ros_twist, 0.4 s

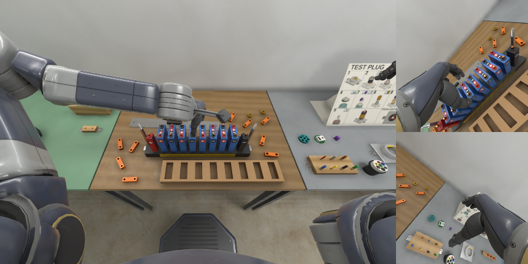R 450 -568 354, 0 -1 -100, 100 1 0, 96, tips 15 -12 123, 21 106 124, 4 106 125, -13 107 122, -28 104 102. L 432 1 210, 0 0 -100, -96 27 0, 61, tips 15 -8 125, 24 -84 126, 6 -85 126, -10 -40 66, -21 -39 60. Base. Head 0 54. Camera 106 -2 627, 58 0 -81, 0 -100 0

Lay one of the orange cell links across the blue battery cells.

right_twist: {linear: {x: 0.000, y: 0.001, z: 0.000}, angular: {x: 0.00, y: 0.00, z: 0.00}}
right_gripper: {position: 0.096}
right_thumb: {thumb_x: 0.000, thumb_y: 0.000, thumb_z: 0.000}
right_index: {index_x: 0.000, index_y: 0.000, index_z: 0.000}
right_middle: {middle_x: 0.000, middle_y: 0.000, middle_z: 0.000}
right_ring: {ring_x: 0.000, ring_y: 0.000, ring_z: 0.000}
right_little: {little_x: 0.000, little_y: 0.000, little_z: 0.000}
left_twist: {linear: {x: -0.034, y: 0.225, z: -0.002}, angular: {x: -0.01, y: 0.01, z: -0.41}}
left_gripper: {position: 0.034}
left_thumb: {thumb_x: 0.000, thumb_y: -0.030, thumb_z: 0.000}
left_index: {index_x: 0.000, index_y: 0.026, index_z: 0.000}
left_middle: {middle_x: 0.000, middle_y: 0.025, middle_z: 0.000}
left_ring: {ring_x: 0.000, ring_y: 0.000, ring_z: 0.000}
left_little: {little_x: 0.000, little_y: 0.000, little_z: 0.000}
cmd_vel: {linear: {x: 0.000, y: 0.000}, angular: {z: 0.000}}
head: {pan: 0.00, tilt: 0.00}
